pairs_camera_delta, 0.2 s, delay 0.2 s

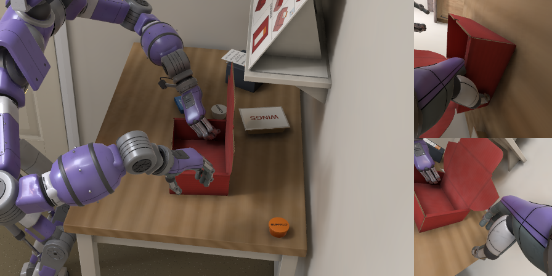R -43 105 1399, 13 69 71, 81 -49 33, 45, tips 15 17 124, 21 76 125, 4 77 125, -13 78 122. L 11 -21 1758, 62 59 53, 7 -71 71, 5, tips 18 -46 123, 20 -67 124, 4 -66 124, -13 -63 121. Base. Camera 1892, 4 -78 -63

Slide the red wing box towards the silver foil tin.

R: position x=+0 y=+0 z=+0 grip=-1 thumb thumb_x=+0 thumb_y=+0 thumb_z=+0 index index_x=-1 index_y=+0 index_z=+0 middle middle_x=+0 middle_y=+0 middle_z=+0 | L: position x=+0 y=+0 z=+0 rotation rx=-0.1 ry=+0.0 rz=+0.0 grip=+17 thumb thumb_x=-1 thumb_y=+12 thumb_z=+0 index index_x=+0 index_y=-9 index_z=+0 middle middle_x=+0 middle_y=-8 middle_z=+0 ring ring_x=+0 ring_y=-9 ring_z=+0 | base forward=+0 left=+0 turn_left=+0.0
